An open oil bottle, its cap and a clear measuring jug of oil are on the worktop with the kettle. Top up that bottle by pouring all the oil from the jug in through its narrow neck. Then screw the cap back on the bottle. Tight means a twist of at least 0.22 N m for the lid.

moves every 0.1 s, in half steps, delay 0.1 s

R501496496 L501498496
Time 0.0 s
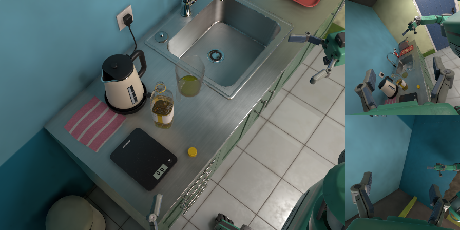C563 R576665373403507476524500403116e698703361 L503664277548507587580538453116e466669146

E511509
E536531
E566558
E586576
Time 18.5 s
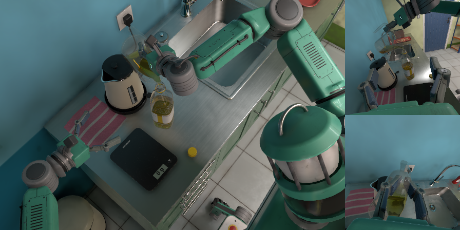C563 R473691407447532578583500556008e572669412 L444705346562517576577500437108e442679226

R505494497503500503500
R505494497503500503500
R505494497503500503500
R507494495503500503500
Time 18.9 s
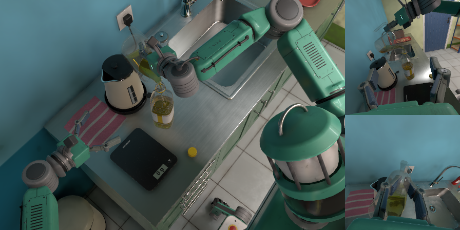C563 R473690407447530579583500556008e572669412 L444705346562517576577500437108e442679226

R507494495503500503500e498488493
R507494495505500504500e498480490
R507492495e497486492
R505492497503500503500e497492495
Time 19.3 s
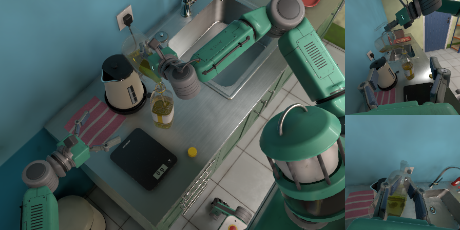C563 R474690406446527580583500556008e573666411 L444705346562517576577500437108e442679226

R505494497
R505494497503500503500
R505494497504500501500
R507494495504500501500
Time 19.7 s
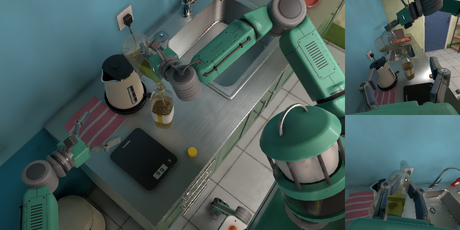C563 R474689405446526580583500556008e573664411 L444705346562517576577500437108e442679226

R507494495503500503500e497488492
R505494497503500503500e498484490
R505494497503500503500e497488492
R507496495503500503500e495494493
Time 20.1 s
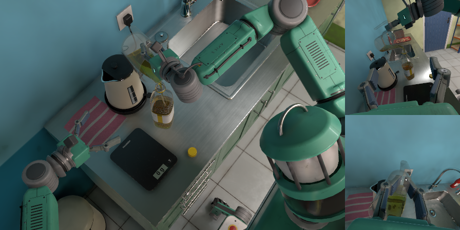C563 R475689405446523581583500556008e573662409 L444705346562517576577500437108e442679226

R507494495503500503500
R505494497503500503500
R505494497503500503500
R507494495503500503500
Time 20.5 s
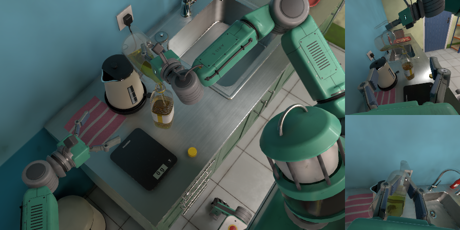C563 R475689404445521581583500556008e573661409 L444705346562517576577500437108e442679226

R507494495505500504500e495488490
R505494494e495482488
R505494494503500503500e494486489
R505494497503500503500e495494493
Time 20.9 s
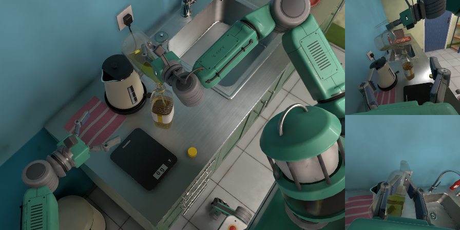C563 R476688403445518582583500556008e573658407 L444705346562517576577500437108e442679226

R507496498504500501500
R507496498504500501500
R505494497503500503500e494490489
R505494494503500503500e495482485
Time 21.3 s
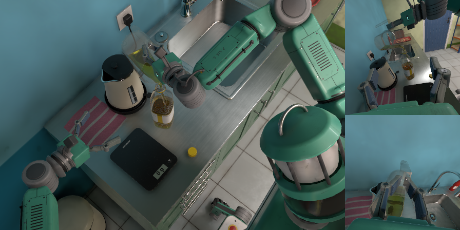C563 R476688403445515582583499556008e573657406 L444705346562517576577500437108e442679226

R505492494503500503500e493486486
R507494495503500503500e494494492
R508496497505500504500e494498495
R508496497e494496492
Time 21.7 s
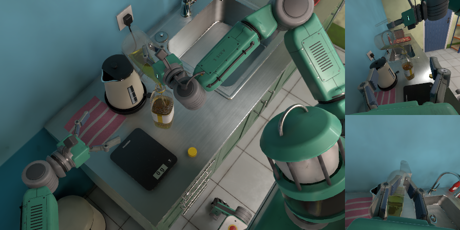C563 R477688402445513582583500556008e573653404 L444705345562517576577500437108e442679226

R507494495503500503500e494492489
R507494495505500504500e493488486
R507494495505500504500e493486483
R507494495503502503500e493486483
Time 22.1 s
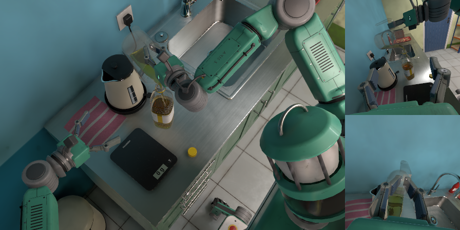C563 R477687401444509582583500556008e572650402 L444705345562517576577500437108e442679226

R507494495503502503500e492488485
R507496495506500502500e492488485
R508496494506500502500e493488483
R508494494505500504500e493488483
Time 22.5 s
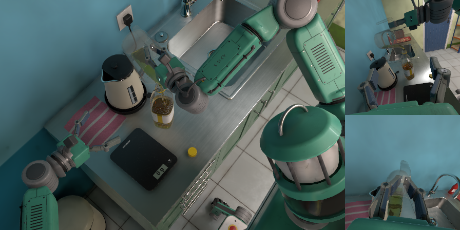C563 R478687400445506583583500556008e572647398 L444705345562517576577500437108e442679226

R508494494506500505500e492488482
R508496494506500505500e490488481
R509494492506500505500e490488481
R511494491507500504500e490488481
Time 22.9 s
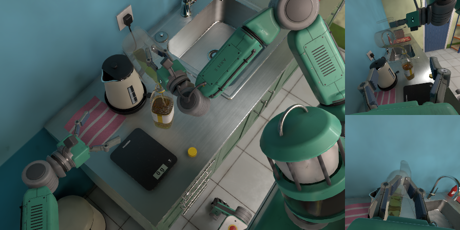C563 R479687398444501583583500556008e571643394 L444705345562517576577500437108e442679226

R511494491507500504500e489490480
R509496489508500507500e487490478
R509496489508500507500e484490476
R512496489510500506500e484492476
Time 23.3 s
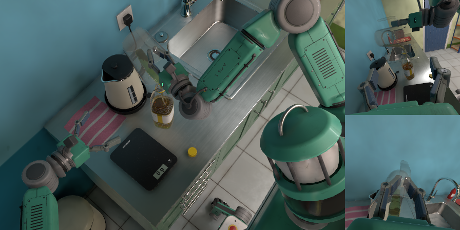C563 R480687396444494583583500556008e568639388 L444705345562517576577500437108e442679226

R513494488510500506500e485492474
R513496485509500508500e482494472
R515494486509502508500e481494470
R512496486512500508500e478494470
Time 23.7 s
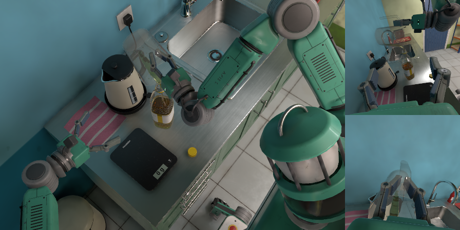C563 R482686394445486582583500556008e567637384 L444705345562517576577500437108e442679226

R512496489510500506500e481498473
R509498492506500505500e486502485
Re491504495
hold
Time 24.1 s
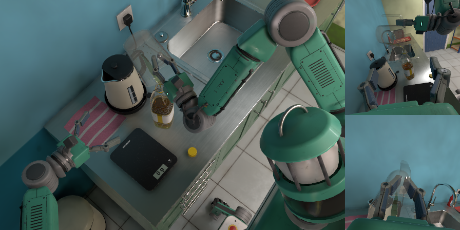C563 R484686391445479581583500556008e564636378 L444705345562517576577500437108e442679226

hold
hold
hold
hold
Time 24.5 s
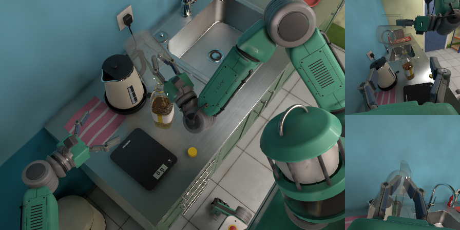C563 R484686391445478581583500556008e563636378 L444705345562517576577500437108e442679226

hold
hold
hold
hold
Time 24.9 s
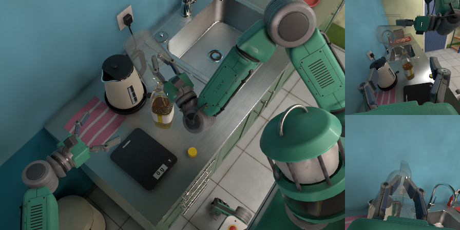C563 R484686391445478581583500556008e563636378 L444705345562517576577500437108e442679226

hold
hold
hold
hold
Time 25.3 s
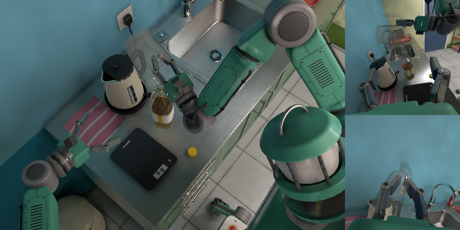C563 R484686391445478581583500556008e563636378 L444705345562517576577500437108e442679226

hold
hold
hold
hold
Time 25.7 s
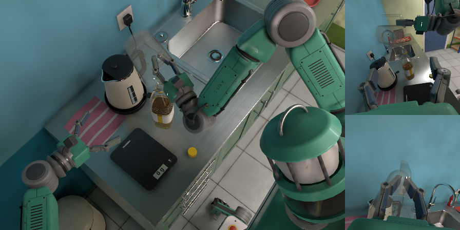C563 R484686391445478581583500556008e563636378 L444705345562517576577500437108e442679226

hold
hold
hold
hold
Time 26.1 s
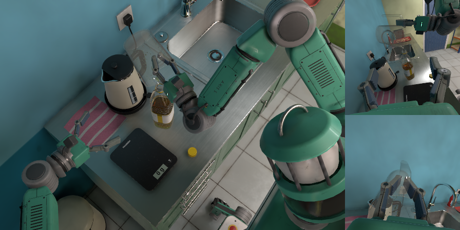C563 R484686391445478581583500556008e563636378 L444705345562517576577500437108e442679226

hold
hold
hold
hold
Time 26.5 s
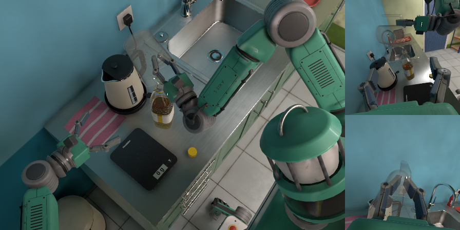C563 R484686391445478581583500556008e563636378 L444705345562517576577500437108e442679226

hold
hold
hold
hold
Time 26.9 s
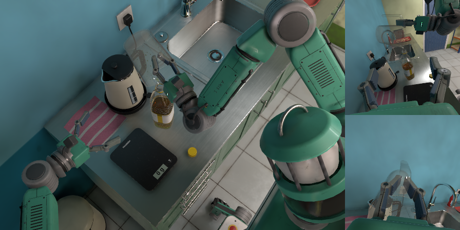C563 R484686391445478581583500556008e563636378 L444705345562517576577500437108e442679226

hold
hold
hold
hold
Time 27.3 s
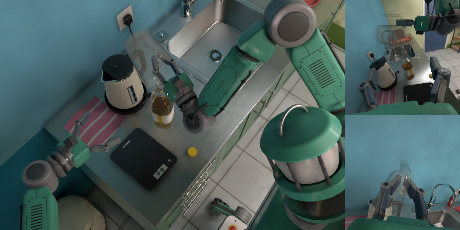C563 R484686391445478581583500556008e563636378 L444705345562517576577500437108e442679226

hold
hold
hold
hold
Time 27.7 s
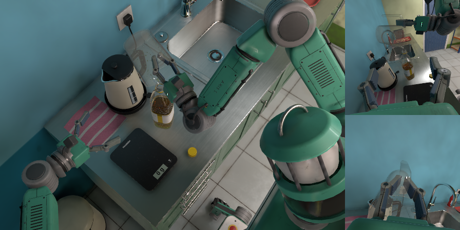C563 R484686391445478581583500556008e563636378 L444705345562517576577500437108e442679226

hold
hold
hold
hold
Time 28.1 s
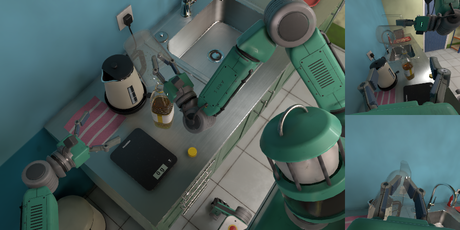C563 R484686391445478581583500556008e563636378 L444705345562517576577500437108e442679226

hold
hold
hold
hold
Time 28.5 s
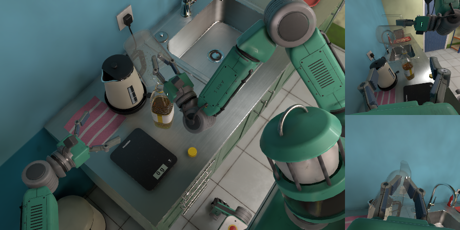C563 R484686391445478581583500556008e563636378 L444705345562517576577500437108e442679226

hold
hold
hold
hold
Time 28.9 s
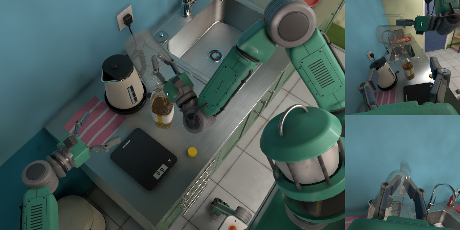C563 R484686391445478581583500556008e563636378 L444705345562517576577500437108e442679226

hold
hold
hold
hold
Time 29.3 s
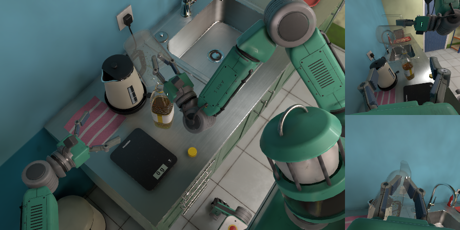C563 R484686391445478581583500556008e563636378 L444705345562517576577500437108e442679226

hold
hold
hold
hold
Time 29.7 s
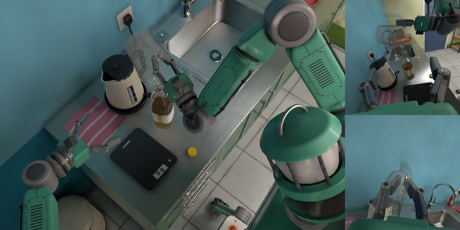C563 R484686391445478581583500556008e563636378 L444705345562517576577500437108e442679226

hold
hold
hold
hold
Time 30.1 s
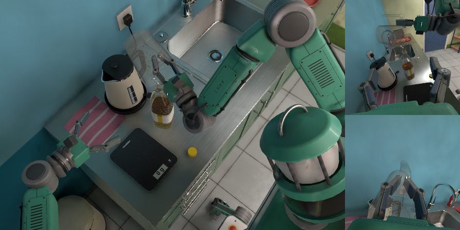C563 R484686391445478581583500556008e563636378 L444705345562517576577500437108e442679226

hold
hold
hold
hold
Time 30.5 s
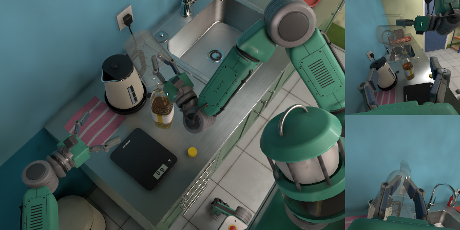C563 R484686391445478581583500556008e563636378 L444705345562517576577500437108e442679226

hold
hold
hold
hold
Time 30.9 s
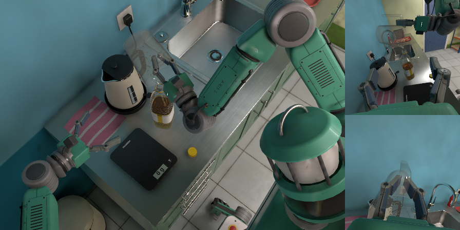C563 R484686391445478581583500556008e563636378 L444705345562517576577500437108e442679226

hold
hold
R495494512492500493500e507492495
R485494527482500487500e519480493
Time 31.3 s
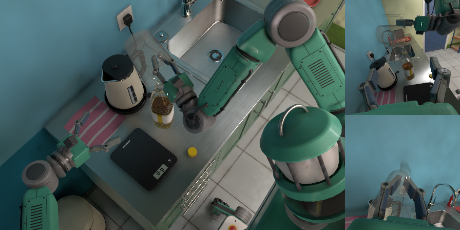C563 R483686391445480581583500556008e564635378 L444705345562517576577500437108e442679226

R476494540472500481500e532484512
R472500547463500476500
R471504552457500473500
R471510552458500472500
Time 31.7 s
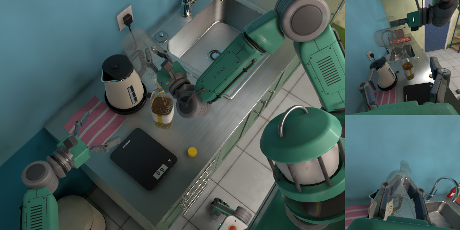C563 R478686399445503583583499555008e570632381 L444705345562517576577500437108e442679226

R471516549458500472500
R476518546458498472500
R490502542460490473500e522524548
R507486541464482474500e540524555
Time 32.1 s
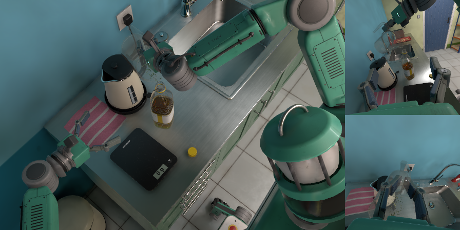C563 R471690409450541576583499555008e575635388 L444705346562517576577500437108e442679226

R521478540471470478500
R527478533477460480500
R532484530482458482500
R533496529484456478500
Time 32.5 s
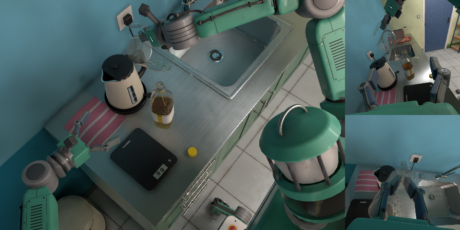C563 R474687418446568549567500574008e590641403 L444705346562517576577500437108e442679226

R535508527486456477500
R535520527487456475500e516554546
R536530523490456475500e506554539
R537540519491456474500e497548531
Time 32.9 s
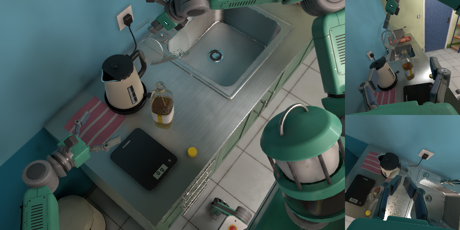C563 R481689424446580526543500590008e595648411 L444705346562517576577500437108e442679226

R536546513494456474500e488544524
R536550510495456472500
R534556506498456472500
R531560501501456472500
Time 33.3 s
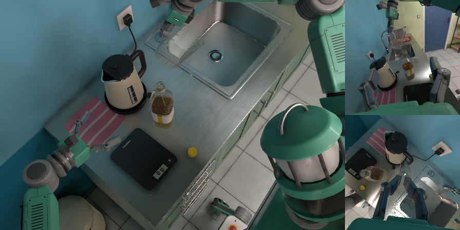C563 R488700428458591505512500599008e596657416 L444705346562517576577500437108e442679226

R529564494504458471500
R525566490504458471500
R519570484506456471500e452530498
R513574479509456474500e447532497
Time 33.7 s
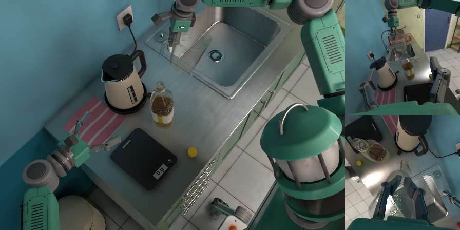C563 R495716427481598495475500597008e588664417 L445705346562517576577500437108e442679226

R509578474511456475500e450530494
R511582469511456478500e456530493
R515584471509452487500
R518588473505452494500
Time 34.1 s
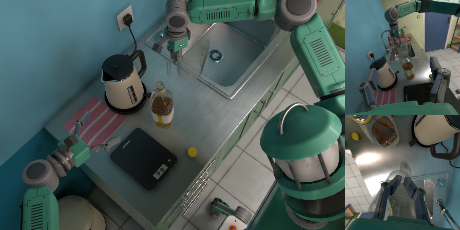C563 R496732423498600499448500585008e582668417 L444705346562517576577500437108e442679226

R518592482501460498500
R517592486500470500500e492548512
R511576494500484500500e492546509
R504558498
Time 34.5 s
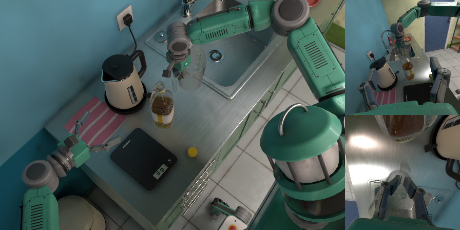C563 R499753419501600501424500565008e582676419 L444704346562517576577500437108e442679226

R501540498
R501524498
R501510498
hold
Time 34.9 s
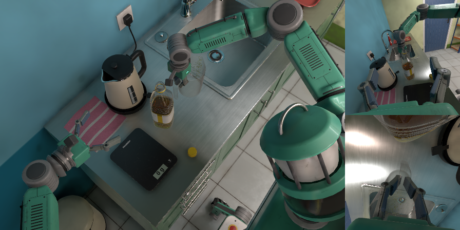C563 R500764419501600501423500564008e580681420 L444705346562517576577500437108e442679226

hold
hold
hold
hold
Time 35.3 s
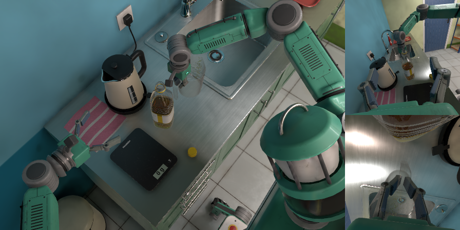C563 R500764419501600501423500564008e580681420 L444705346562517576577500437108e442679226

R501496496
hold
hold
R501496498
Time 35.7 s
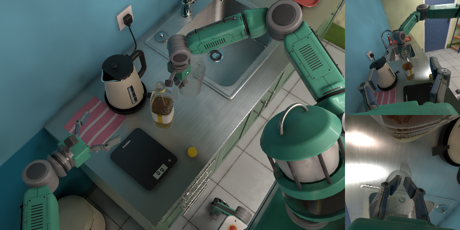C563 R499764419501600501423500564008e580681420 L444705346562517576577500437108e442679226

hold
R501498498500500500540 L503496497502500501494
R501498498500500500540
R501498498500500500540
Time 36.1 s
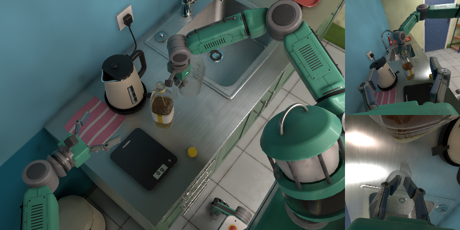C563 R499764419501600501423500564008e580681420 L444704346562517576577500437108e442679226

R503496500500500500540 L501498498
R504496498500500500537
hold
hold
